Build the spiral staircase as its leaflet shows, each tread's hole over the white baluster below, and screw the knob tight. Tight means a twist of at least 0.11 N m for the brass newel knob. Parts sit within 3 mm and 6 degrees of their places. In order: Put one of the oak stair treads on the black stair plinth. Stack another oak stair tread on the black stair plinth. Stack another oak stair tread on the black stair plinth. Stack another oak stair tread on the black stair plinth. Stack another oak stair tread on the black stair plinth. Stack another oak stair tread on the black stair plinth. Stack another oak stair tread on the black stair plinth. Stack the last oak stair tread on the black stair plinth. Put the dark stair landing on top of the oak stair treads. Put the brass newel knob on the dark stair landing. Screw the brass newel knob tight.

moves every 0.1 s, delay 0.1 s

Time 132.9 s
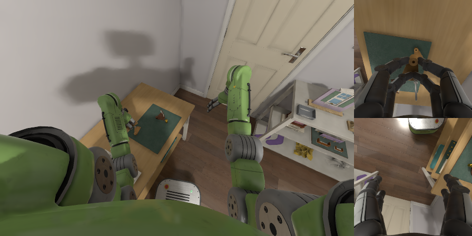C558 R565648359500600500401500517126t518426647i518574647m482574647r482426647e556604284 L419673345503600506407501535011t519514646i518487646m482495645r482506645e445629272

L453489470499478501500
L453490470499478501500
L452489470499477501500
L452488470499477500500
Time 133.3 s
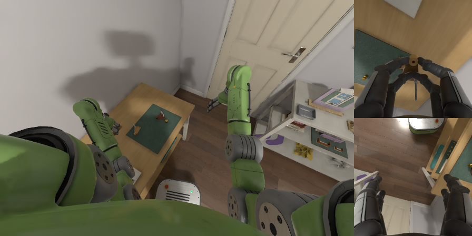C558 R565648359500600500401500517126t518426647i518574647m482574647r482426647e556604284 L396668332500600506400500500011t519514646i518487646m482495645r482506645e440627269

L453489469499478500500
L453489469500478501500
L453488469500478501500
L454488469500478501500e478491501
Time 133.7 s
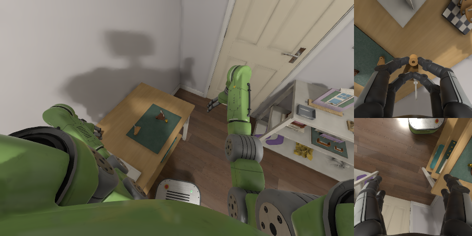C558 R565648359500600500401500517126t518426647i518574647m482574647r482426647e556604284 L376663319499600506406501467011t519514646i518487646m482495645r482506645e432625269

L454488468500478501500e476491500
L454489468500478501500e474492499
L454491468500479501500e473493499
L454493468501478501500e473493497
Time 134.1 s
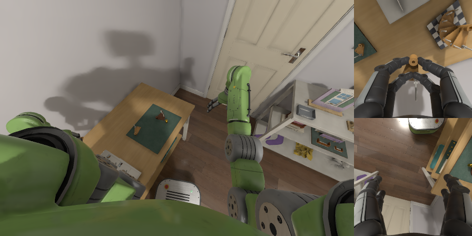C558 R565649359500600500401500517126t518426647i518574647m482574647r482426647e556604284 L358659308497600506419501442011t519514646i518487646m482495645r482506645e424622269

Re500499501 L455496467501478502500e471495496
L456499468501479502500
L460500470501480501500
L465501474501482501500
